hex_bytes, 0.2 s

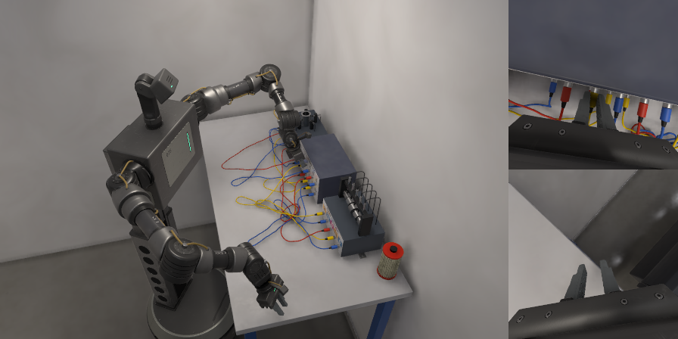R 41 1322 721, 42 89 -18, -40 0 -92, 26. L 178 1297 1459, 36 93 7, 21 0 -98, 13. Base. Camera 1413, -3 67 74, 100 4 0

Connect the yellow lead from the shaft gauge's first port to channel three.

800800800800800800C42800800800800800800C44800800800
